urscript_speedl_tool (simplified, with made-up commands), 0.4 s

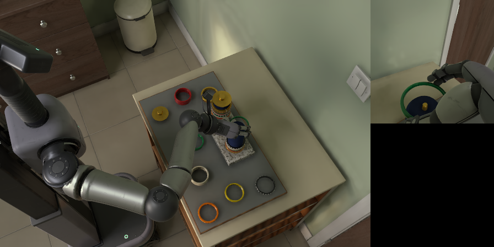R 129 1113 585, 43 74 52, 82 -7 -57, 62, tips 13 2 105, 20 75 106, 5 79 105, -8 35 49. Base. Camera 2117, -4 88 47, 100 5 0

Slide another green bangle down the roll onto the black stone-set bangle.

speedl(in_tool([-0.051, -0.008, 0.054, 0.00, 0.00, 0.00]), a=5)
rq_move(106)
set_thumb([0.000, 0.000, 0.000])
set_index([0.000, 0.000, 0.000])
set_middle([0.000, 0.000, 0.000])
set_ring([0.000, 0.000, 0.000])
set_base([0.000, 0.000, 0.000])
